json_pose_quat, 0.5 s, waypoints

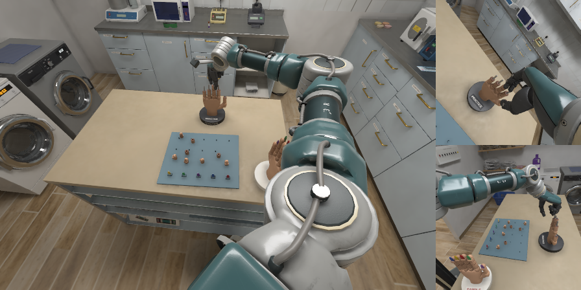R 594 -560 247, 2 -5 -100, 86 -51 5, 26, tips 14 26 125, 24 67 125, 7 68 125, -10 41 65, -22 39 59. Base. Camera 104 -61 716, 41 -44 -80, -73 -68 0
{"arm": {"position": [0.594, -0.560, 0.247], "rotation": [0.030, 0.868, 0.496, -0.003], "gripper": 0.026, "thumb": [0.014, 0.026, 0.125], "index": [0.024, 0.067, 0.125], "middle": [0.007, 0.068, 0.125], "ring": [-0.010, 0.041, 0.065], "little": [-0.022, 0.039, 0.059]}, "base": [0.000, 0.000, 0.000]}

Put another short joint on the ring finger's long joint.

{"arm": {"position": [0.479, -0.455, 0.150], "rotation": [0.023, 0.966, 0.256, -0.005], "gripper": 0.027, "thumb": [0.015, 0.026, 0.125], "little": [-0.022, 0.039, 0.058]}}
